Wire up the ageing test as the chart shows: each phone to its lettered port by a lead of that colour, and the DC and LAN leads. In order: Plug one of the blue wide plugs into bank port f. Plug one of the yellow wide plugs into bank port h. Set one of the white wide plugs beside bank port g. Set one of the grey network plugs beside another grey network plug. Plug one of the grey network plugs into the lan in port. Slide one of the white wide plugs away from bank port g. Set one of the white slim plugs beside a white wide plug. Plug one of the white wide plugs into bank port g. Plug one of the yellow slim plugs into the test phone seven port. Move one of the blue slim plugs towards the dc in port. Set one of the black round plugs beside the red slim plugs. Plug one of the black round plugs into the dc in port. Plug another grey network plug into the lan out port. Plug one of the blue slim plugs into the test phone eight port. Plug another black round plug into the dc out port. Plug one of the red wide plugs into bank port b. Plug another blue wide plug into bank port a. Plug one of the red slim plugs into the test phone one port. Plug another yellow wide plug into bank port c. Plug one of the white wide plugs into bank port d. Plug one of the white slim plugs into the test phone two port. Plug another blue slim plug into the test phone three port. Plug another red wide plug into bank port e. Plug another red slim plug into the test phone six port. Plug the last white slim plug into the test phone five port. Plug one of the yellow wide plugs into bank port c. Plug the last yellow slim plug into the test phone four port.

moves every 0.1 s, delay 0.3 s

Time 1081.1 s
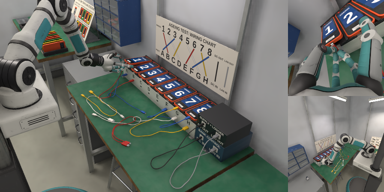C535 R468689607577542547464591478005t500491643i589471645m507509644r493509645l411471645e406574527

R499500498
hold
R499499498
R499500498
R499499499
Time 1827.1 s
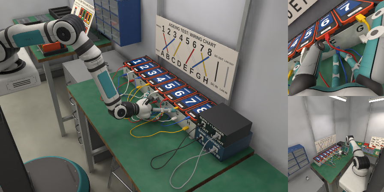C535 R522701514583530547480595475021t500481646i613464629m512515647r490513644l387463629e429590495

hold
R507498503r497507505
R505498501r497508506
R502498500t500499500
R499499500r496507505
R495499498
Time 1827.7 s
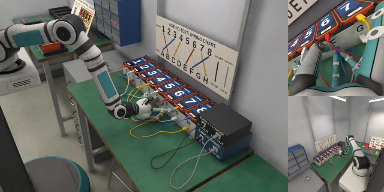C535 R522701514583530547480595475021t500481647i613464629m512516647r490514646l387463629e429590495

R490499495m501500500
R486498493r500498498
R487497493r502495496
R492497496t500501500
R497498499
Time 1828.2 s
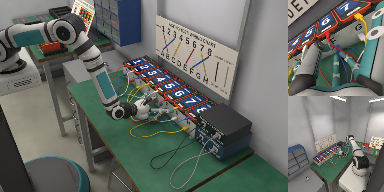C535 R519701513583529547481595475026t500480647i613464629m511515646r487521651l388463629e429589494

hold
hold
hold
R495498500499500501500
R491496499499500503500
R485492498498501506500
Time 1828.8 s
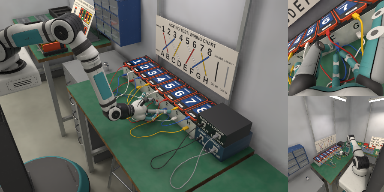C535 R517701511583529547481595475022t500481646i613464629m511515646r489516647l388463629e428588492

R480488496497501508500
R476485493497501509500
R475484489499500510500
R479483481500500509500
R486483473502500508500
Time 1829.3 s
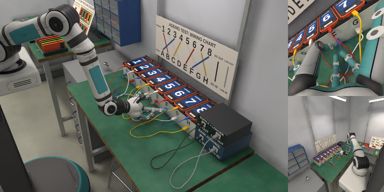C535 R510697510581538545472592472022t500481646i613464629m511515646r489516647l388463629e425580492

R497486467503500507500
R508491464503500505500
R518498466503500502500
R524504472504500500500
R526509483505500498500
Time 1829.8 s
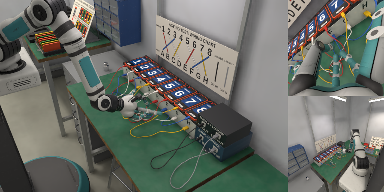C535 R503690496574549546459587474022t500481646i613464629m511515646r489516647l388463629e416568486

R526512492505500497500
R524514500504500496500
R522513504504501495500
R519510507504501495500
R515508509503501495500
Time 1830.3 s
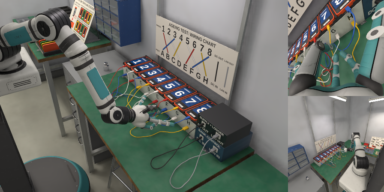C535 R517694486575544550460590481022t500481646i613464629m511515646r489516647l388463629e419579479

R513507510503501495500
R511506510503501495500
R508504507
R505502505501500498500
hold
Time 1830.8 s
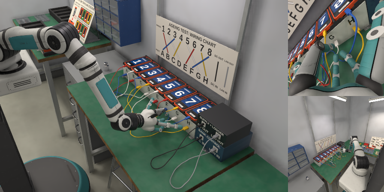C535 R526700490579534552468594488022t500481646i613464629m511515646r489516647l388463629e425593480

hold
hold
hold
hold
R502499503500501499500
R505500505501501499500
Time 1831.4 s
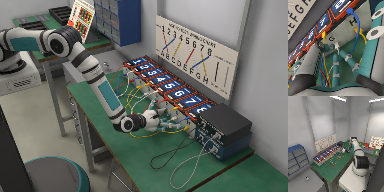C535 R529701492579531552470595489022t500481646i613464629m511515646r489516647l388463629e426597481

R507500506501500499500
R507500505
R506499504500500499500
R505499504
R504498503
R503499502
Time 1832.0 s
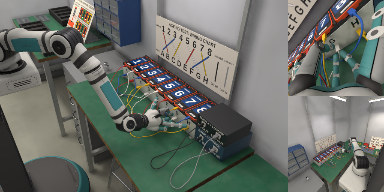C535 R532701494580530552471595490022t500481646i613464629m511515646r489516647l388463629e427599483

R503499502t500499500
R504498503
R506498504r501499500
R507498504
R507497504
